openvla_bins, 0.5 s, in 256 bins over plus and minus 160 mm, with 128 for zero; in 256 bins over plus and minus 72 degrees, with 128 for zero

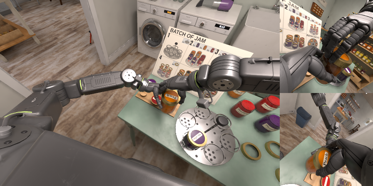R 121 16 462, 0 57 82, -82 -47 32, 73, tips 12 -1 104, 17 84 105, 4 84 105, -10 85 102, -23 84 88. L 122 38 512, 50 85 -17, -85 44 -31, 65, tips 12 1 105, 17 -78 107, 3 -76 106, -11 -75 102, -23 -77 91. Base. Camera 600, 0 -57 -82

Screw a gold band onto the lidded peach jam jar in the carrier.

128 128 128 128 128 128 204 128 126 128 128 123 128 128 124 128 128 121 128 128 131 127 128 128 128 128 128 128 159 128 128 128 128 128 128 128 128 128 128 128 128 128 128 128 128 128 128
